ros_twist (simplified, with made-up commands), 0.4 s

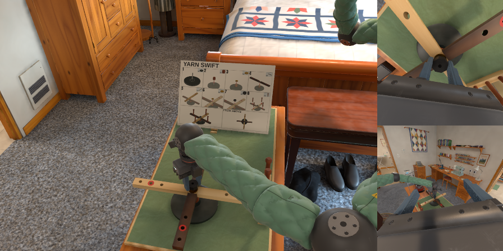R 595 -43 668, 37 93 -7, 90 -33 28, 110. L 764 525 122, 0 1 -100, -51 -86 -1, 34. Camera 365 1142 964, 42 -66 -62, -86 -50 -6

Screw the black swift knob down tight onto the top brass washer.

right_twist: {linear: {x: -0.001, y: 0.000, z: 0.000}, angular: {x: 0.00, y: 0.00, z: 0.00}}
right_gripper: {position: 0.110}
left_twist: {linear: {x: 0.000, y: 0.000, z: 0.000}, angular: {x: -0.02, y: -0.01, z: -2.05}}
left_gripper: {position: 0.020}
